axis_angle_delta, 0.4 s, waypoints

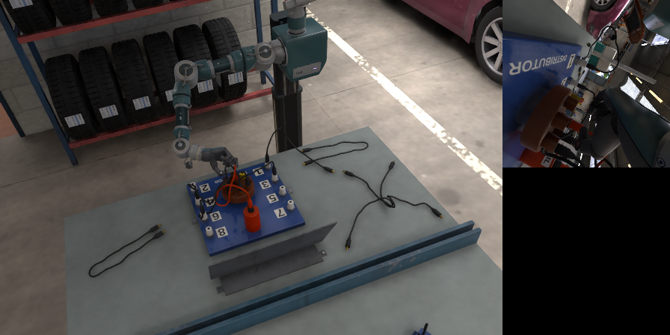R 444 -467 105, 90 31 -29, -33 94 -4, 14, tips 18 26 106, 17 67 107, 7 44 74, -10 40 66, -22 39 60. Base. Camera 1683 -717 1283, -71 19 -68, 34 94 -9

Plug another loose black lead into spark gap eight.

position: 0.0 0.0 0.0; rotation: 0.25 0.97 -0.06 0.5; gripper: 1.4; thumb: -0.1 0.0 0.0; index: 0.0 0.0 0.0; middle: 0.0 0.0 0.0; ring: 0.0 -0.1 -0.1; little: 0.0 0.0 0.0
base: -0.2 -1.3 0.0
